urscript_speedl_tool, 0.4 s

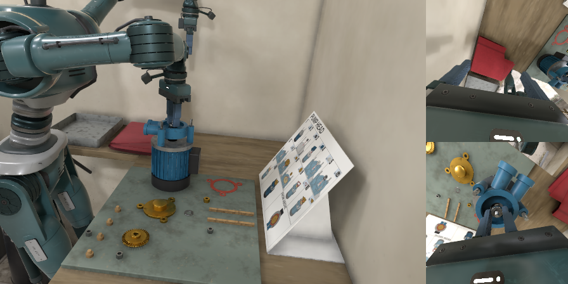R -95 327 949, 0 100 0, -59 0 81, 24. L -84 156 1340, 0 100 0, 10 0 -100, 110. Base. Camera 553, 3 38 93, 100 -8 0

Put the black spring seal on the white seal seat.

speedl(in_tool([-0.001, 0.003, 0.021, -0.01, 0.02, -1.91]), a=5) # right
rq_move(222) # right
speedl(in_tool([0.000, 0.000, 0.000, 0.00, 0.00, 0.00]), a=5) # left
rq_move(0) # left
set_base([0.000, 0.000, 0.000])
